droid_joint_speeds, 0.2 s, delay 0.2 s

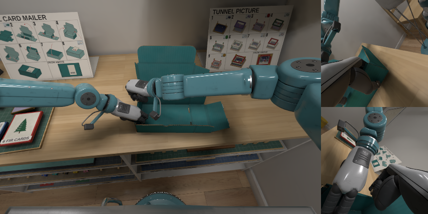R joints 86 16 -103 95 30 -30 51, 506 105 94, 24 24 -94, 45 83 33, 0, tips 21 44 80, 17 47 124, 6 43 74. L joints 92 44 -117 106 104 -20 -57, 441 98 28, 23 -12 -97, 11 99 -9, 9, tips 16 -42 122, 21 -66 125, 5 -65 125. Torso joints 290. Base. Head 0 54. Camera 148 0 535, 58 0 -81, 0 -100 0

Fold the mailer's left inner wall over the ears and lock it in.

[0.00, 0.00, 0.00, 0.00, 0.00, 0.00, 0.00, 1.00, 0.000, 0.000, 0.000, 0.000, 0.000, 0.000, 0.000, 0.000, 0.000, 0.13, -0.20, -0.15, 0.06, -0.85, -0.05, 0.98, 1.00, 0.001, -0.006, -0.002, 0.000, 0.000, 0.000, 0.000, 0.000, 0.000, 0.000, 0.000, 0.000, 0.00, 0.00, 0.00]
